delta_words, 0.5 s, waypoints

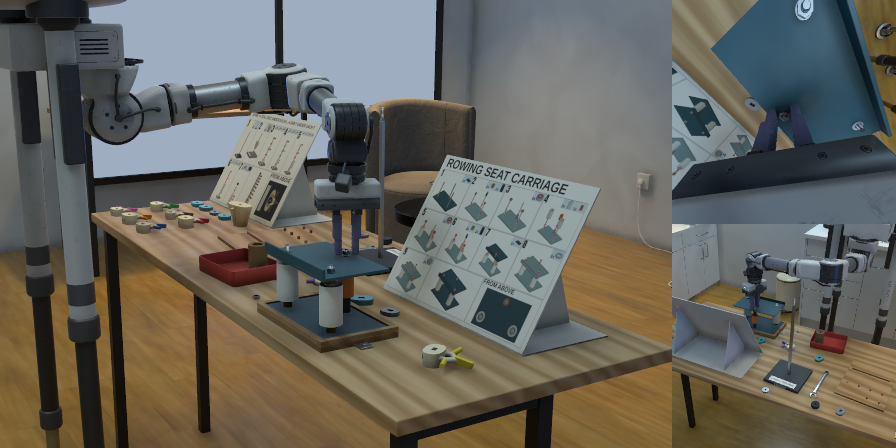R 19 401 1553, 0 100 1, -99 0 -15, 20. Base. Camera 539, 0 23 97, 100 0 0

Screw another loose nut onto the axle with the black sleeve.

R right 0 ccw 69 B500500500
